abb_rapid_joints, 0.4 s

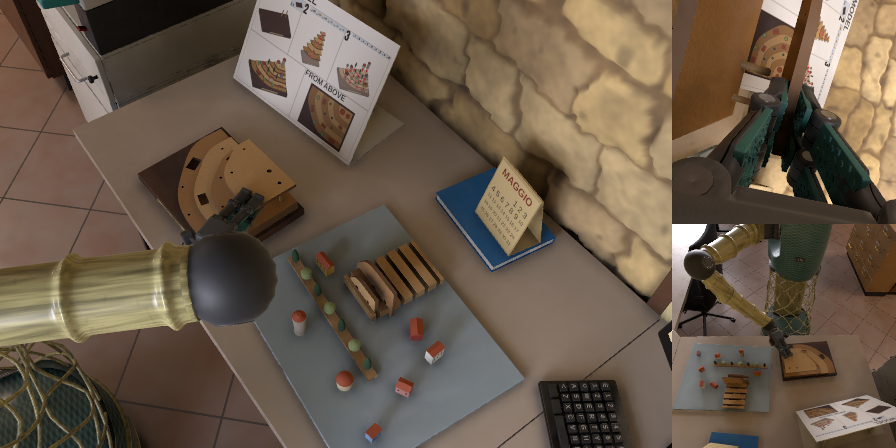R joints 99 28 28 119 -42 76 -125, 718 -52 108, 86 51 -4, 4 2 100, 8. Torso joints 650. Base. Camera 427 -887 1217, 30 51 -81, 86 -52 0
MoveAbsJ [99.3,27.6,28.4,119.0,-42.3,75.9,-125.4], vmax, fine, tool0;
g_MoveTo 7.7;
Set_torso [650.0];
Set_base [0.0,0.0,0.0];

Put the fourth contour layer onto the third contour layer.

MoveAbsJ [97.5,27.6,28.9,117.8,-43.4,76.3,-125.3], vmax, fine, tool0;
g_MoveTo 0.0;
Set_torso [650.9];
Set_base [0.1,0.0,0.0];
